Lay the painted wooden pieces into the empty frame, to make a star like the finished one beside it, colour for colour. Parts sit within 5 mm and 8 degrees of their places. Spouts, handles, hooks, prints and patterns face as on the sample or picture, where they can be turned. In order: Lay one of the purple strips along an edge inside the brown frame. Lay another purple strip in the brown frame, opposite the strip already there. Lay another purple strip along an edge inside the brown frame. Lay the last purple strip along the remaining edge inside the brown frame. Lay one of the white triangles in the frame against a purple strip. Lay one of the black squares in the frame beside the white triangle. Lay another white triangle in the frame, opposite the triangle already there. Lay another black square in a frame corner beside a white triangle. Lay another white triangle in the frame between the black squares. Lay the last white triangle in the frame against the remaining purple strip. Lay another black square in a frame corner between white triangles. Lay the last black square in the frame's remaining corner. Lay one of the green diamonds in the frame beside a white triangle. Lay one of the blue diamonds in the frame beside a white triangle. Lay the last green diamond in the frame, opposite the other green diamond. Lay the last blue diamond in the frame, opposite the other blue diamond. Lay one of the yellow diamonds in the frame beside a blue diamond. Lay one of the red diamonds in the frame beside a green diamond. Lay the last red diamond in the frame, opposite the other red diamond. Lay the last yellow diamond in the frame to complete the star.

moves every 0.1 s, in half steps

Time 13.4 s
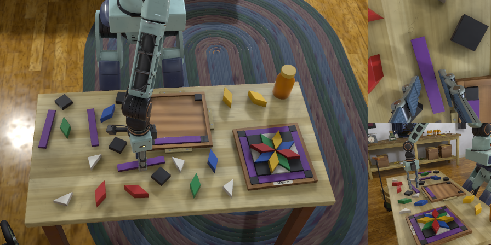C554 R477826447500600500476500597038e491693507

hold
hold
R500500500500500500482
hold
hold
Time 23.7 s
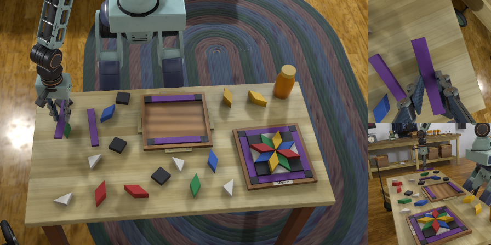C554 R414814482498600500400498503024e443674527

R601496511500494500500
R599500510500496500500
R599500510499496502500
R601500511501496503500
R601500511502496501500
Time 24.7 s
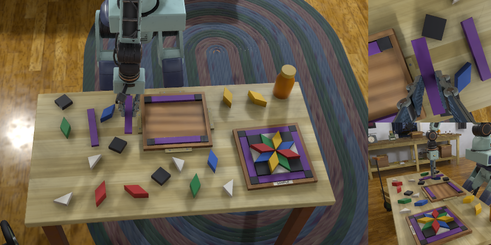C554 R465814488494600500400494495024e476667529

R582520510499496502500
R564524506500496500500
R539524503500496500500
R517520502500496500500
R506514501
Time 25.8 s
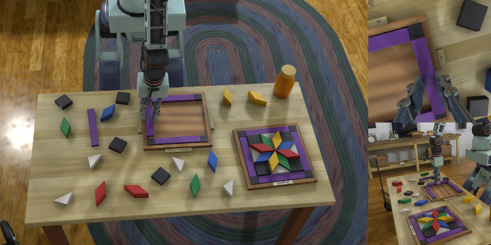C554 R482821489491600500401491491024e487671526

R501510498
R500508500
R500508500
R500510500
R500510500
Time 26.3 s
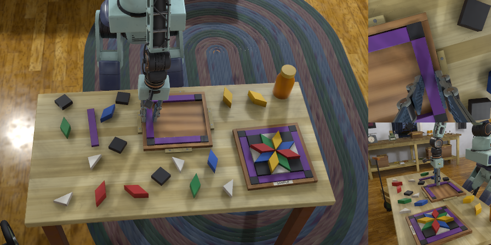C554 R482824489490599500401490491024e489673524

R500508500
hold
hold
R500500500
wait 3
R500500500500500500510
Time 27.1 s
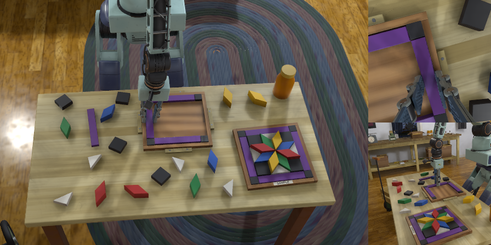C554 R482825489490600500401490491024e489674523

R500500500500500500508
hold
hold
R500496500
R500486500
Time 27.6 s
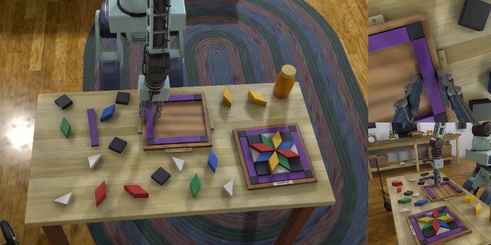C554 R482824489490600500401490491032e489674524

R492474498
R473464496499498497500
R448462493500494496506
R418470490503494495500
R400482485503494495500
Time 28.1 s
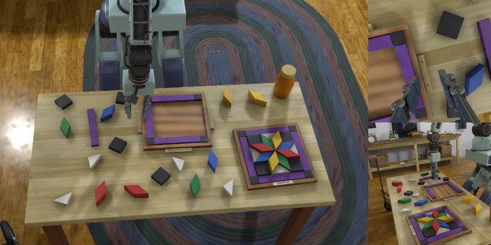C554 R469816487493600500401493487038e478668528

R394492485500496496500
R392498484500494496500
R394502485502494496500
R400508487502494496500
R415512488500496496500
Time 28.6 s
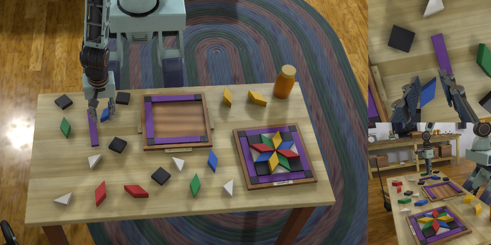C554 R442816484498600501402498482038e457670527

R435518491499496497500
R461520494499496497500
R481516498
R496508500500498500500
hold
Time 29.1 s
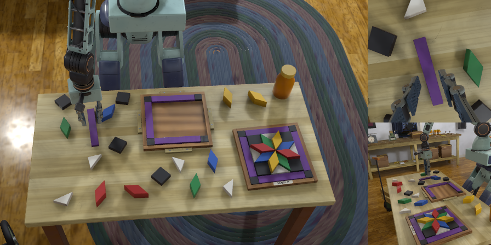C554 R435820483500600501402501479038e448674525

hold
R500500500
R500506500
R500526500
R501536498
R501530498
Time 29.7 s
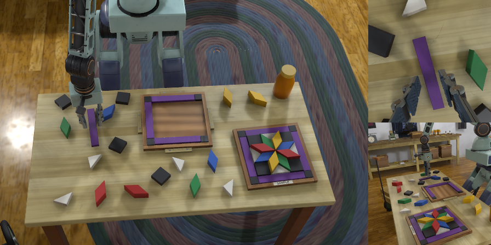C554 R435824483500600501402500479038e447677522

R500518500
hold
R498504499
R500502500500500500482
hold
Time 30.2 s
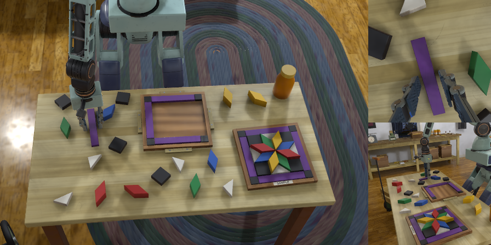C554 R435827482500600501402500479038e447678520

hold
hold
hold
R500500500500500500493
R500498500
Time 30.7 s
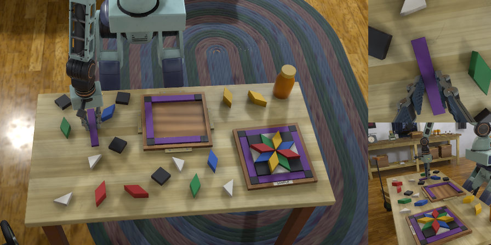C554 R435827483500600501402500479024e447678520

R500490500500500500504
R500478500
R508460502500502500500
R523444502501502498500
R555448506501502498500
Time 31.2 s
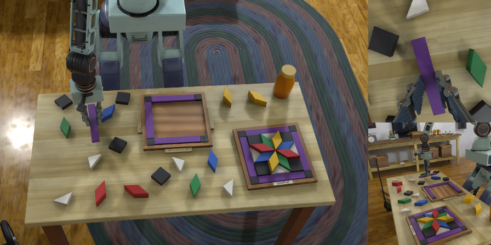C554 R437819483501600500402501480024e450673525

R586464510501504498500
R605480513501504498500
R609492513
R608500512500502496500
R609502513500504496500
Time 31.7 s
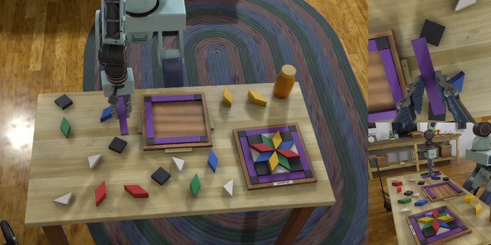C554 R463814486502600501402502483024e464667529

R611500513502504496500
R609500513502504496500
R609500513
R609500513500502496500
R611500513500504496500
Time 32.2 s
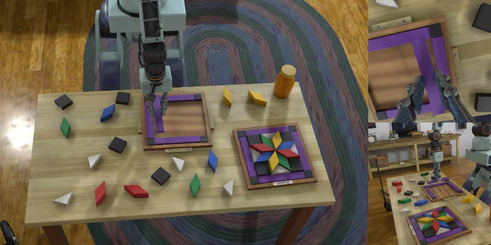C554 R492814489504600501401504486024e479667530

R609500513
R608502514499502497500
R607504514500504496500
R592514511
R572526508502502496500
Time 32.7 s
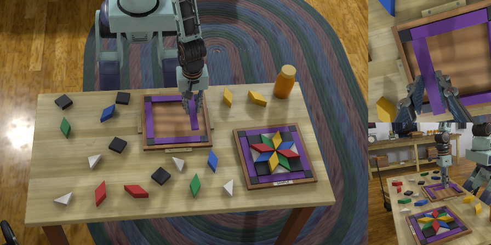C554 R518815492506600501401506489024e494670531

R544530506502502496500
R520526501
R504516500499502497500
hold
hold
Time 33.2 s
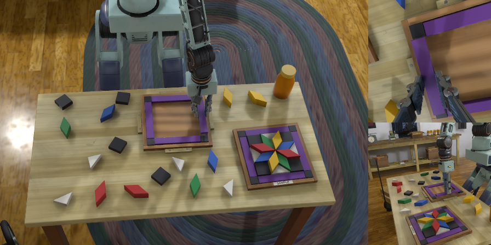C554 R527821493508600501401508491024e498674527

hold
hold
R498504499501500498500
R498508499502500496500
R498510499
R498510499
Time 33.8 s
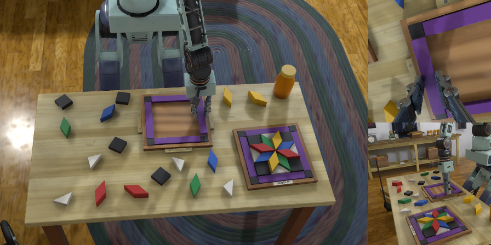C554 R526822493509600502401509491024e497674526

R500510500
R500510500
R500510500
R500508500
R500506500
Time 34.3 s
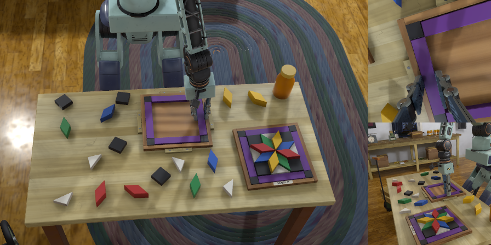C554 R526825493509600502401509491024e497676524

R500502500
hold
hold
R500502500500500500510
R500502500500500500508
hold
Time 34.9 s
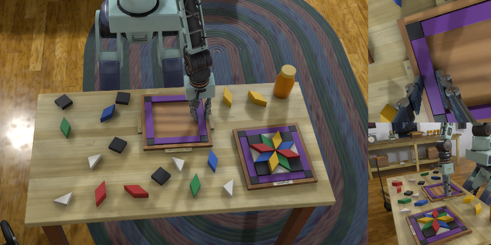C554 R526825493509600501401509491028e498676524

hold
R500496500
R500484500
R503472493500502500500
R508464475502504501500
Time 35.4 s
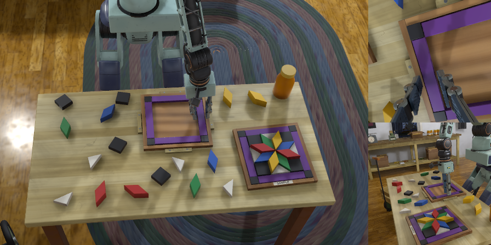C554 R526822492509600501401509491032e497674526

R515464450501506503512
R524470423500508504500
R529480407500508504500
R529492403500508504500
R529496398498508504500
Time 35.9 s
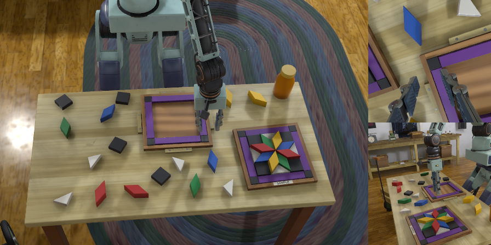C554 R532815472506600502400506498044e501679522

R531498399499508502500
R530500401499508502500
R528502400498508504500
R531502398498508504500
R531506398496508503500
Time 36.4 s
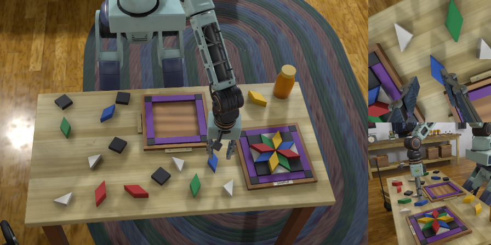C554 R541815445502600502400502506044e507697510

R529510403496508503500
R524516418496508503500
R519520438497508501500
R511520463497506501500
R505516480497504501500
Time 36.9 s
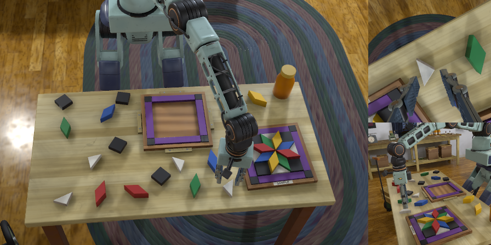C554 R546820427500600502401500512044e511723502

hold
hold
R500500500
hold
R501504498
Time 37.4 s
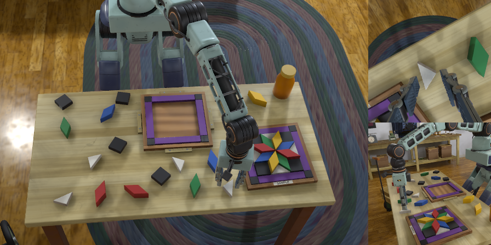C554 R546821426499600501401499513044e511725501

R501514498
R499522497
R499522497
R501514498
R500508500
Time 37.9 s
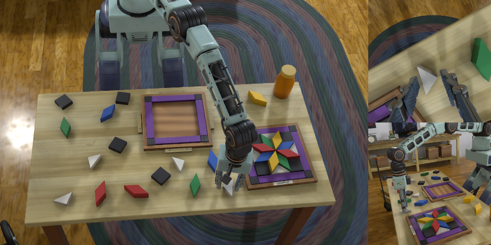C554 R546825425499600501401499513044e511728501

hold
R500502500
hold
R500500500500500500482
hold
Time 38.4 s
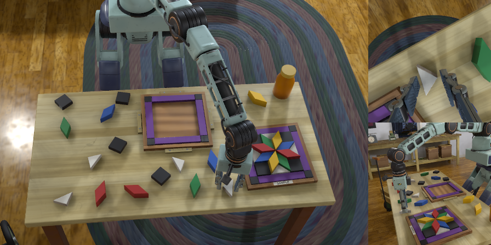C554 R546826425499600501401499513039e511729501

hold
hold
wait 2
R500496500500500500494
R500484500
R497470505500498500500
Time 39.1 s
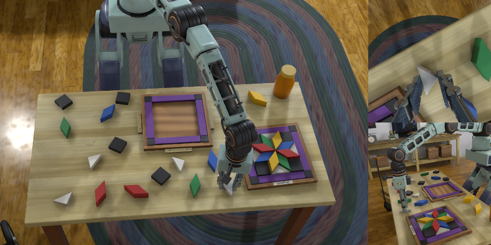C554 R546825425499600501401499513030e511728501

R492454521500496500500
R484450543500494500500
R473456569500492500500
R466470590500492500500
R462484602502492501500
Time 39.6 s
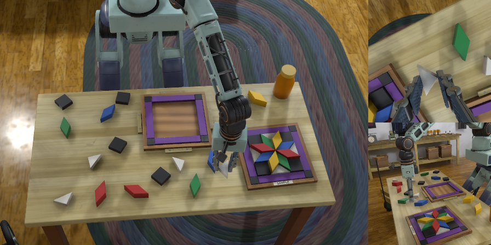C554 R541814439500600499400500508030e509701509

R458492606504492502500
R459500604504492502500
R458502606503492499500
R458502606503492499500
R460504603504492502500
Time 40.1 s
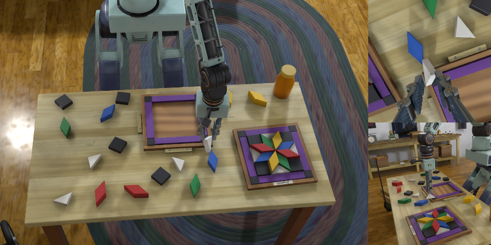C554 R530812467501600499400501500025e502679523

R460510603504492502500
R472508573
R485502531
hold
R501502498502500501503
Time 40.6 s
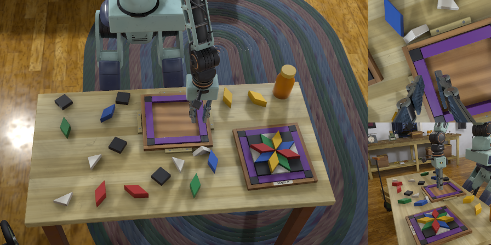C554 R524814482501600500400501496025e499673529

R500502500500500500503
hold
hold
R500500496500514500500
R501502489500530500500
